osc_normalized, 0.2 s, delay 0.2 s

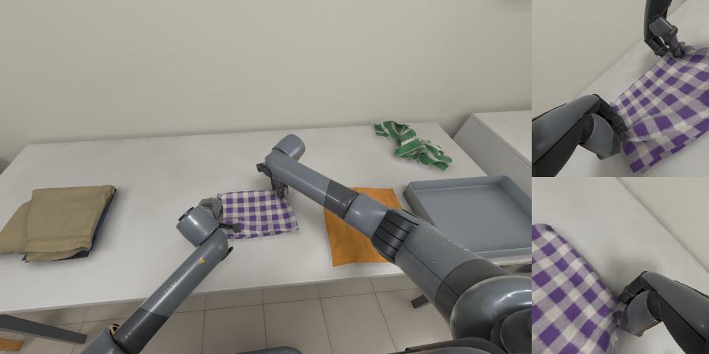R 623 -115 828, -40 -4 -92, 91 9 -40, 0, tips 18 41 122, 24 57 125, 6 58 124, -13 51 121. L 528 99 834, 7 2 -100, -100 3 -7, 0, tips 18 -44 121, 25 -58 124, 6 -56 123, -13 -53 121. Base. Head -7 49. Camera 128 -9 1488, 66 -8 -75, -12 -99 0

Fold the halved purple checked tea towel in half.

[0.000, 0.000, 0.000, 0.000, 0.000, 0.000, 1.00, 0.000, 0.000, 0.000, 0.000, 0.000, 0.000, 0.000, 0.000, 0.000, 0.000, 0.000, 0.000, -0.032, 0.000, 0.003, 0.000, 0.000, 0.000, 1.00, 0.000, 0.000, 0.000, 0.000, 0.000, 0.000, 0.000, 0.000, 0.000, 0.000, 0.000, 0.000, 0.000, 0.000, 0.000, 0.000, 0.000]
